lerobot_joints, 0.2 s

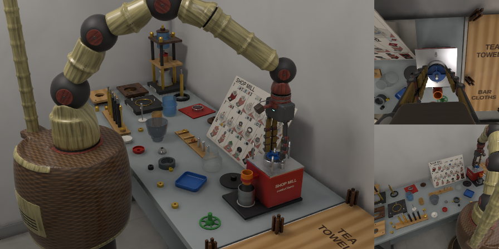R joints 52 31 24 71 0 54 -32, 459 -539 189, 0 0 -100, -34 -94 0, 52. Torso joints 260. Camera -686 -1222 907, 65 62 -43, 69 -73 -2
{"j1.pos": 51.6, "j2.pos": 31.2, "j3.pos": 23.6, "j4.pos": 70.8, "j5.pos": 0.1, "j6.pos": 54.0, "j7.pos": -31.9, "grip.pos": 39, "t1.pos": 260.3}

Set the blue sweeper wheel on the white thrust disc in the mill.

{"j1.pos": 51.6, "j2.pos": 31.5, "j3.pos": 23.8, "j4.pos": 70.9, "j5.pos": 0.2, "j6.pos": 53.6, "j7.pos": -32.0, "grip.pos": 33, "t1.pos": 260.2}
